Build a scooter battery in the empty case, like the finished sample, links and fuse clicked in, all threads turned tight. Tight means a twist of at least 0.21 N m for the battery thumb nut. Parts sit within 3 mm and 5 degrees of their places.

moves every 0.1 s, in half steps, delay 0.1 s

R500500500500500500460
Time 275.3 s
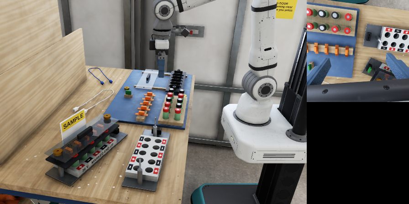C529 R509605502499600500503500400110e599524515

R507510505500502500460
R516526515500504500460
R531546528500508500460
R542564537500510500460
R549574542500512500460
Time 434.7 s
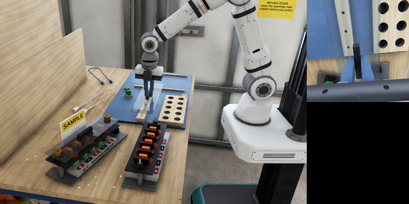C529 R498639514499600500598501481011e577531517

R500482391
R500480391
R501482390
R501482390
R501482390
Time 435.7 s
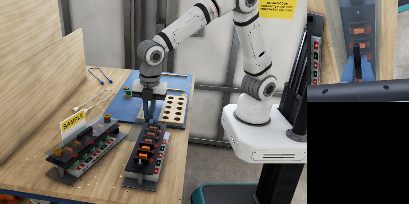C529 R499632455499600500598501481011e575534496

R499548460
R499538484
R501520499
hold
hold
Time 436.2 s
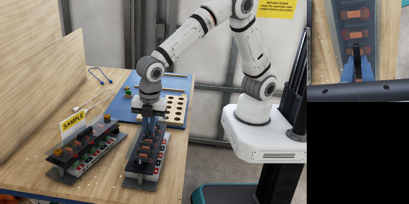C529 R499641447499600499598501481011e570538490

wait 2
R499506501
R499512501
R500514500501500499500
R500510500
hold
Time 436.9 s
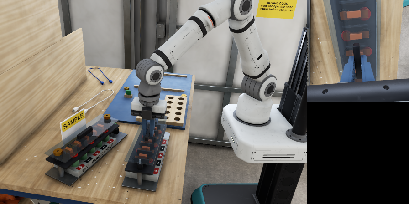C529 R499644447500600500598500481011e569539489

hold
hold
R500510500
R500520500
R500516500
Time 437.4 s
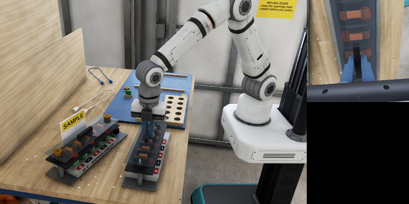C529 R499646447499600500598500481011e568539489

hold
hold
hold
R503500500500500500513
hold
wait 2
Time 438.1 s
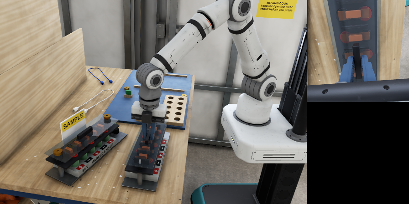C529 R499647447499600500598501481019e568540489

hold
hold
R501476504
R504454516500500500518
R515446546
R527458576
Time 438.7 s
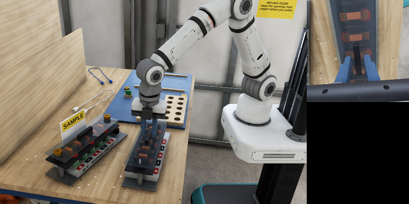C529 R499642449499600500598501480027e570538490

R536480595
R539502601
R538514603
R537516605
R537516605
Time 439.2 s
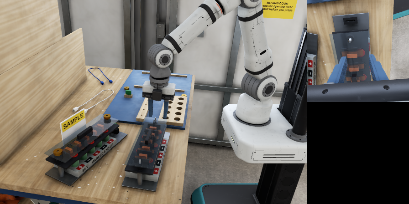C529 R508639473499600499598501481042e582530503

R537516605500498500500
R538516603
R538516603
R537516605
R537516605
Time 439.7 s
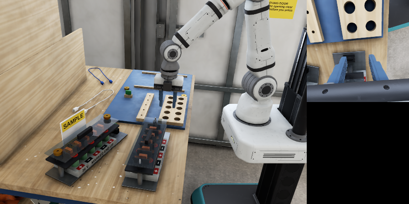C529 R518643501499600499598501481042e591526513

R537516605
R536514603
R537516605503498500500
R537516605
R537516605
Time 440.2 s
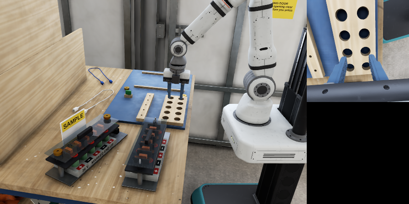C529 R528647529499600499598501482042e596525520

R536516606
R536516606
R536518603
R533522598
R529528585
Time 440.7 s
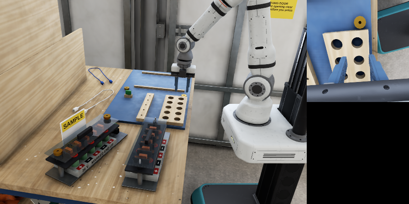C529 R538652557499600500598501482042e596525527

R518530557
R507528531
R502518514
hold
hold
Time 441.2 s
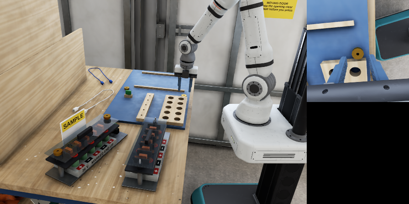C529 R543659571499600500598501482042e591528535

hold
R499520499
R500538500
R499542501
R500534500
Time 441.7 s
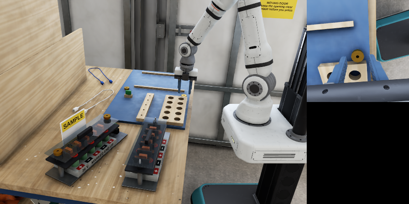C529 R543663571499600501598501482042e588529537

R501518499
R500506500
hold
R500500500500500500460
R500498500500500500460
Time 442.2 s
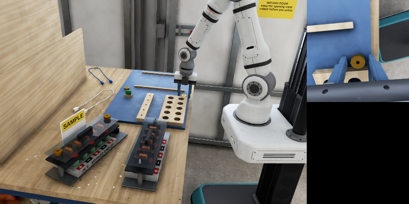C529 R543668571499600501598501482042e584531540

R500498500500500500460
hold
hold
R500500500
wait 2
R500476500
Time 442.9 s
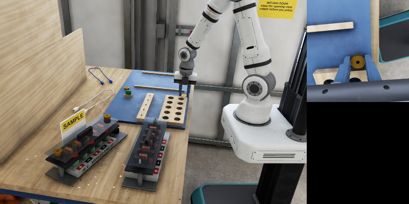C529 R543667571499600501598501482027e585531540

R499448496500498500500
R495426480500492500500
R489420461500484500500
R480436440500474500500
R475458420499466499500
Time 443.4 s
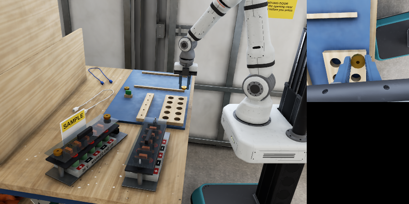C529 R541652565499600501600501491027e595526531

R471476410499464499500
R468484407499462499500
R468486407499462501500
R470488408499462501500
R471488407499462501500
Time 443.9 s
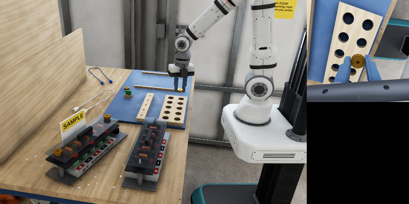C529 R533646541499600501597500525027e600524522

R470488405497462500500
R468488407497462500500
R470490408497462500500
R470488408499462501500
R470488408500462500500
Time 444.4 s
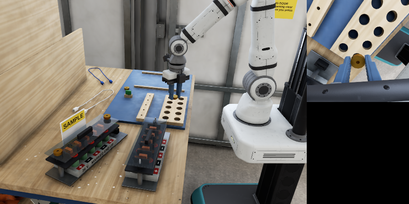C529 R525642516499600500582501557027e598524517

R468488407499462499500
R468490407497462500500
R468490407497462500500
R470488405499462501500
R468488407500462500500
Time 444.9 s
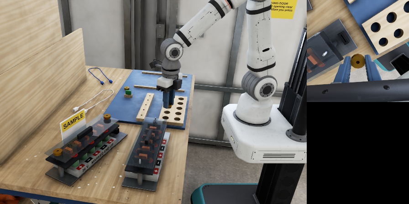C529 R517639491499600500558500582027e592526511

R468488407500462500500
R468490407497462500500
R470490408497462500500
R470488408500462500500
R470488408500462500500
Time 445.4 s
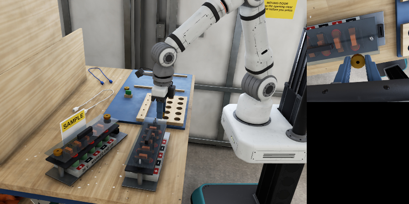C529 R509636466499600500525500597027e583530502

R471488407499462501500
R470488408497464500500
R470486408499464499500
R468488407500462500500
R471488407499462501500
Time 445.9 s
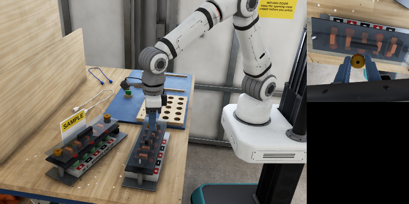C529 R501632441500600500491500600027e573536490

R471488410499464501500
R472494414499466501500
R475504423500468500500
R482516446500478500500
R490522471497488500500
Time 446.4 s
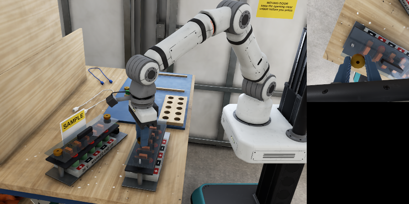C529 R493632418499600500460499592027e565547476

R498514489497494500500
R500504497
hold
hold
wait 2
R500516500
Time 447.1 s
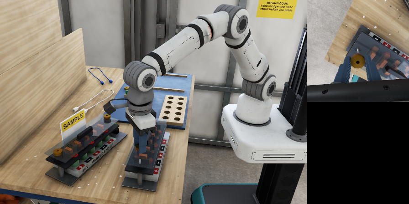C529 R493634416499600499456500590027e562550473

R501532501
R501540501
R500536500
R500528500
R500520500
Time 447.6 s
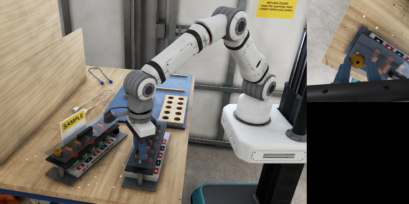C529 R493642416500600499456500590027e561552472

R500514500
R500514500
hold
hold
R500502500
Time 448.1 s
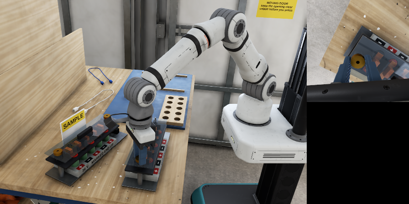C529 R493646416499600499456501590027e560553472

hold
R500504500500526500500
R500504500500570500500
R500504500500600500500
R500504500500610500500
R500504500500612500500
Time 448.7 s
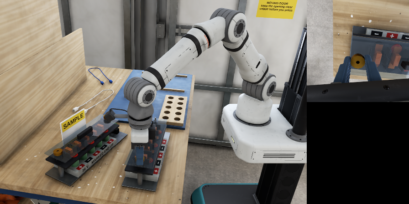C529 R493646416499600499508501600027e560553472

R500504500500612500500
R500504500501614499500
R500504500501614499500
R500504500500612500500
R500504500500612500500
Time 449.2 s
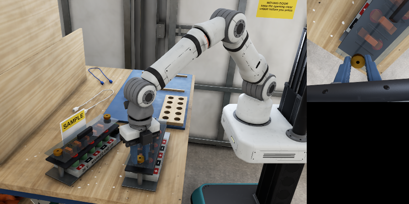C529 R493646416499600499590501544027e560553471

R500504500500614500500
R500504500500614500500
R500504500500612500500
R500504500500612500500
R500504500500614500500
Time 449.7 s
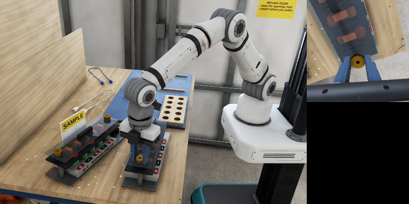C529 R493646416499600499584500445027e560553471

R500504500500614500500
R500504500500612500500
R500504500500612500500
R500504500500612500500
R500504500500614500500
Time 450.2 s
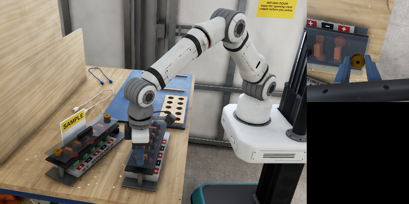C529 R493646416499600499495499400027e560553471

R500504500500614500500
R500504500500612500500
R500504500500612500500
R500504500500614500500
R500504500500614500500
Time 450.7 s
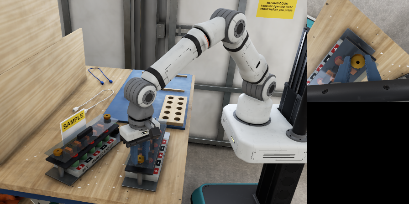C529 R493646416499600499412499453027e560553471

R500504500500612500500
R500504500500612500500
R500504500500614500500
R500504500500588500500
R500502500500544500500
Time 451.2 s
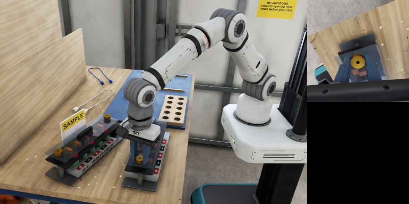C529 R493646416499600499414500551027e560553471

hold
hold
R500504500500500500510
R500504500500500500508
hold
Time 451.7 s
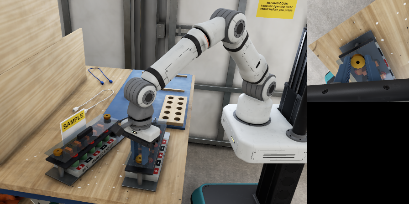C529 R493646416499600499420500559027e560553471

hold
R501498501500494500500
R501498501500456500500
R500498500500414500500
R500500500500392500500
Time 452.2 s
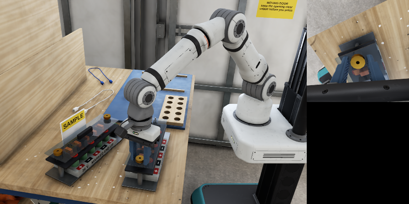C529 R493646416499600499408500540035e560553471

R500500500500388500500
R500500500500390500500
R501498499500390500500
R501498499500390500500
R500500500500390500500
